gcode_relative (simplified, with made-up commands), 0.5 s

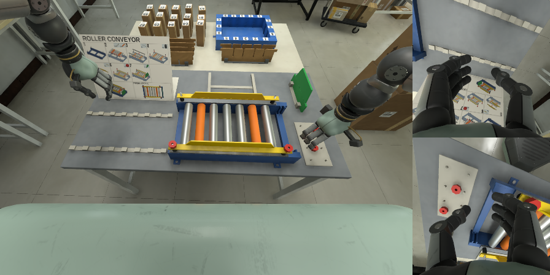R 422 -411 143, -1 1 -100, -37 93 2, 40, tips 0 -30 145, 23 28 146, 0 28 146, -23 28 147. L 568 402 230, 0 1 -100, -18 98 1, 38, tips 0 29 145, 23 -27 147, 0 -27 147, -23 -27 146. Base. Head 0 60. Camera 121 0 677, 50 0 -87, 0 -100 0

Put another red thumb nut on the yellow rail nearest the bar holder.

T1 G91 G1 X11.9 Y-35.5 Z-17.1 A-0.3 B-0.1 C51.5 S40.8
T2 G91 G1 X0.0 Y0.0 Z0.0 A0.0 B0.0 C0.0 S38.5
